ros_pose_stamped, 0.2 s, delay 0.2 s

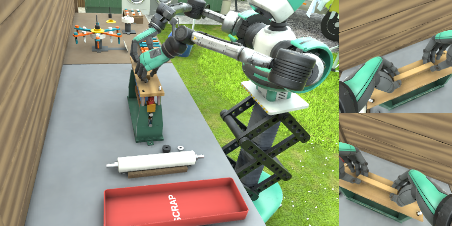R 588 -56 234, -1 39 -92, 100 1 0, 14, tips 15 31 124, 21 59 125, 4 60 125, -12 57 121, -28 58 109. L 588 64 235, 0 -39 -92, -100 0 0, 13, tips 15 -31 124, 21 -59 126, 4 -60 125, -12 -56 122, -28 -57 110. Base. Camera 741 958 664, -23 -80 -55, -97 22 8
right_pose: {position: {x: 0.5881, y: -0.0559, z: 0.2339}, orientation: {x: -0.690, y: -0.696, z: -0.138, w: 0.141}}
right_gripper: {position: 0.0135}
right_thumb: {thumb_x: 0.0154, thumb_y: 0.0312, thumb_z: 0.1237}
right_index: {index_x: 0.0209, index_y: 0.0594, index_z: 0.1248}
right_middle: {middle_x: 0.0042, middle_y: 0.0600, middle_z: 0.1249}
right_ring: {ring_x: -0.0122, ring_y: 0.0569, ring_z: 0.1211}
right_little: {little_x: -0.0278, little_y: 0.0576, little_z: 0.1092}
left_pose: {position: {x: 0.5876, y: 0.0637, z: 0.2346}, orientation: {x: 0.693, y: -0.692, z: 0.142, w: 0.141}}
left_gripper: {position: 0.0134}
left_thumb: {thumb_x: 0.0154, thumb_y: -0.0313, thumb_z: 0.1242}
left_index: {index_x: 0.0213, index_y: -0.0592, index_z: 0.1256}
left_middle: {middle_x: 0.0039, middle_y: -0.0600, middle_z: 0.1252}
left_ring: {ring_x: -0.0121, ring_y: -0.0559, ring_z: 0.1216}
left_little: {little_x: -0.0280, little_y: -0.0575, little_z: 0.1097}
base: {forward: 0.0000, left: 0.0000, turn_left: 0.000}

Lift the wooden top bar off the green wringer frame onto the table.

right_pose: {position: {x: 0.5884, y: -0.0556, z: 0.2545}, orientation: {x: -0.690, y: -0.696, z: -0.138, w: 0.143}}
right_gripper: {position: 0.0000}
right_thumb: {thumb_x: 0.0174, thumb_y: 0.0552, thumb_z: 0.1147}
right_index: {index_x: 0.0204, index_y: 0.0456, index_z: 0.1198}
right_middle: {middle_x: 0.0041, middle_y: 0.0521, middle_z: 0.1219}
right_ring: {ring_x: -0.0123, ring_y: 0.0567, ring_z: 0.1223}
right_little: {little_x: -0.0277, little_y: 0.0574, little_z: 0.1092}
left_pose: {position: {x: 0.5884, y: 0.0635, z: 0.2554}, orientation: {x: 0.693, y: -0.692, z: 0.142, w: 0.142}}
left_gripper: {position: 0.0000}
left_thumb: {thumb_x: 0.0174, thumb_y: -0.0499, thumb_z: 0.1180}
left_index: {index_x: 0.0203, index_y: -0.0472, index_z: 0.1216}
left_middle: {middle_x: 0.0047, middle_y: -0.0541, middle_z: 0.1232}
left_ring: {ring_x: -0.0131, ring_y: -0.0549, ring_z: 0.1216}
left_little: {little_x: -0.0270, little_y: -0.0554, little_z: 0.1097}
base: {forward: 0.0000, left: -0.0001, turn_left: 0.000}
